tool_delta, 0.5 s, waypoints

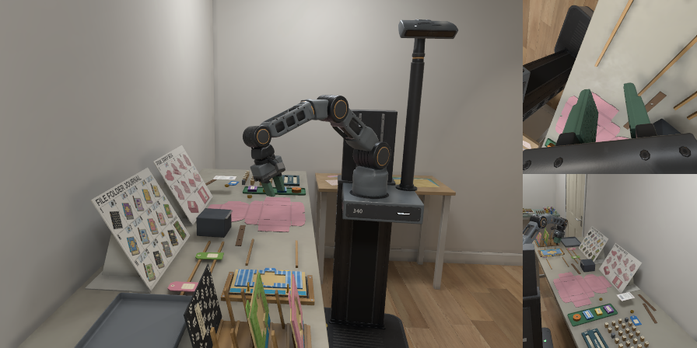R 48 353 1306, 32 94 7, -76 30 -57, 33. Base. Camera 581, 0 22 97, 100 -1 0

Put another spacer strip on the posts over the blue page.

R500500500500500500500 B466501467
